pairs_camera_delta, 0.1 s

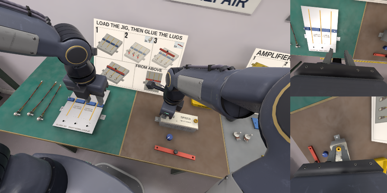R 86 74 569, -8 56 83, 36 -76 54, 17. L -179 14 471, -8 56 83, 98 20 -4, 37. Base. Camera 575, 8 -56 -83

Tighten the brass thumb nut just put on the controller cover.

R: position x=-1 y=+0 z=+0 rotation rx=-1.3 ry=+11.4 rz=+16.7 grip=+10 | L: position x=+0 y=+0 z=+0 | base forward=+0 left=+0 turn_left=+0.0
